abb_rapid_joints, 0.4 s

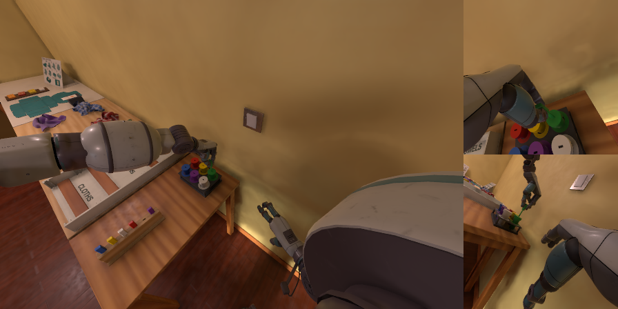R joints -46 -3 14 138 23 -8 -13, 279 -308 73, 57 -10 -82, 80 -14 58, 119, tips 21 -14 152, 30 130 154, 6 130 154. L joints 102 13 -111 93 66 -34 34, 644 -226 171, 0 -2 -100, -50 87 -2, 0, tips 22 -45 153, 25 -71 155, 9 -56 79. Torso joints 541. Camera 134 -42 743, 61 -37 -70, -52 -85 0
T_ROB_R: MoveAbsJ [-45.6,-2.9,14.3,138.4,23.4,-8.4,-12.8], vmax, fine, tool0;
T_ROB_R: g_MoveTo 119.0;
T_ROB_R: Set_thumb [21.3,-13.6,151.9];
T_ROB_R: Set_index [29.9,129.7,153.6];
T_ROB_R: Set_middle [5.8,130.3,154.5];
T_ROB_L: MoveAbsJ [101.9,13.4,-111.1,93.0,66.1,-34.1,34.4], vmax, fine, tool0;
T_ROB_L: g_MoveTo 0.0;
T_ROB_L: Set_thumb [21.9,-44.6,153.2];
T_ROB_L: Set_index [24.6,-71.2,154.9];
T_ROB_L: Set_middle [8.5,-55.5,79.1];
Set_torso [541.1];

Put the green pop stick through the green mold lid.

T_ROB_R: MoveAbsJ [-45.6,-2.9,14.3,138.4,23.4,-8.3,-12.8], vmax, fine, tool0;
T_ROB_R: Set_thumb [21.2,-13.5,151.9];
T_ROB_R: Set_index [30.0,129.5,153.6];
T_ROB_R: Set_middle [5.7,130.2,154.5];
T_ROB_L: MoveAbsJ [99.1,12.5,-112.3,91.0,63.0,-32.4,35.3], vmax, fine, tool0;
T_ROB_L: Set_thumb [24.4,-58.6,149.1];
T_ROB_L: Set_index [26.8,-57.2,150.0];
T_ROB_L: Set_middle [8.5,-55.6,79.0];
